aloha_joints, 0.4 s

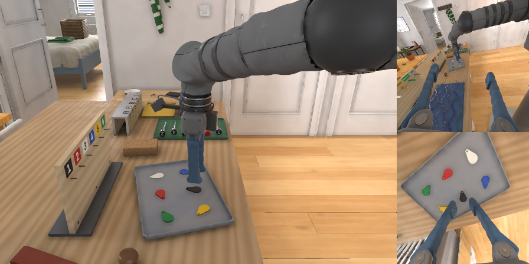R joints 91 -17 109 77 -70 -85 150, 589 -417 859, 0 0 -100, -7 -100 0, 33. L joints 9 35 12 134 -101 93 -81, 388 145 1115, 20 -96 -21, -93 -12 -35, 124. Camera 524 176 1239, 9 -90 -42, -99 -10 0
[0.159, 0.607, 0.216, 2.336, -1.769, 1.618, -1.413, 1.00, 1.581, -0.298, 1.903, 1.343, -1.224, -1.487, 2.612, 0.27]

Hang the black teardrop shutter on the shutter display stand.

[0.159, 0.607, 0.216, 2.336, -1.769, 1.618, -1.413, 1.00, 1.538, -0.287, 1.909, 1.318, -1.207, -1.454, 2.602, 0.27]
